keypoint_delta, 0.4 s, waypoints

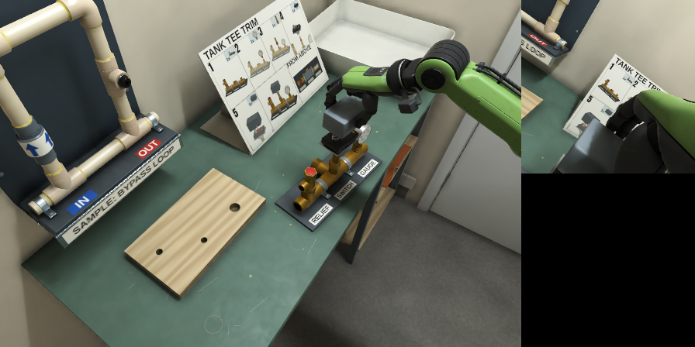R 172 538 614, -15 98 14, -76 -21 62, 52, tips 15 13 124, 23 81 125, 6 79 125, -10 43 55. Base. Camera 773, -1 77 64, 100 1 0

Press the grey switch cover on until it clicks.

R499508504487497504511503488t504537490i499481497m500481495r500500500
